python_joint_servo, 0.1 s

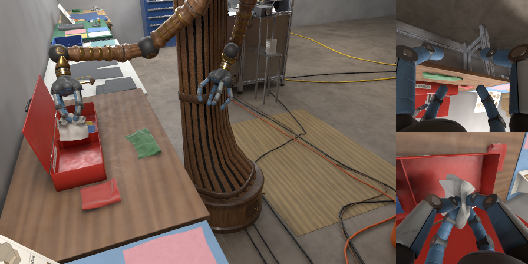R joints -7 -48 120 74 73 -90 -25, -349 -785 1034, 42 -37 -83, -5 -92 39, 9, tips 0 -13 178, 17 2 180, 0 16 179, -12 -4 178. L joints -31 -20 -45 126 5 -80 -76, 55 -262 959, -13 -58 -81, 81 41 -42, 99, tips 0 60 179, 59 0 179, 0 -59 179, -60 0 179. Torso joints 531. Base. Camera 654 -1505 1599, -42 75 -51, 88 47 -3
right.servo_j([-0.118, -0.844, 2.099, 1.293, 1.281, -1.564, -0.439])
right.gripper.move(0.009)
right.move_thumb(0.000, -0.013, 0.178)
right.move_index(0.017, 0.002, 0.180)
right.move_middle(0.000, 0.016, 0.179)
right.move_ring(-0.012, -0.004, 0.178)
left.servo_j([-0.549, -0.343, -0.780, 2.196, 0.081, -1.396, -1.332])
left.gripper.move(0.099)
left.move_thumb(0.000, 0.060, 0.179)
left.move_index(0.059, 0.000, 0.179)
left.move_middle(0.000, -0.059, 0.179)
left.move_ring(-0.060, 0.000, 0.179)
torso.move(0.531)
base.move(0.000, 0.000, 0.000)

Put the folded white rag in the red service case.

right.servo_j([-0.118, -0.834, 2.106, 1.243, 1.300, -1.539, -0.498])
right.gripper.move(0.000)
right.move_thumb(0.000, -0.001, 0.171)
right.move_index(-0.005, 0.000, 0.167)
right.move_middle(0.000, -0.005, 0.167)
right.move_ring(0.005, 0.000, 0.168)
left.gripper.move(0.100)
left.move_index(0.060, 0.000, 0.179)
left.move_middle(0.000, -0.060, 0.179)
